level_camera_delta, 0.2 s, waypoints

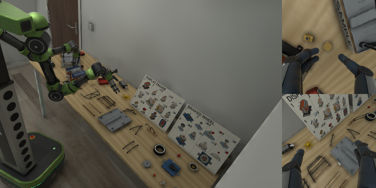R -41 893 1259, 64 77 6, 9 0 -100, 126, tips 0 -75 146, 12 74 147, -12 74 147. L -484 1058 1767, -5 100 2, 23 0 97, 49, tips 0 33 145, 12 -34 146, -12 -33 146. Base. Camera 1153, 10 60 80, 99 -16 0

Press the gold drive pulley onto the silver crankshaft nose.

R500500500t500500500i500500500m500500500 L494525502498497495498t500501501i500501501m500501501 B500500500
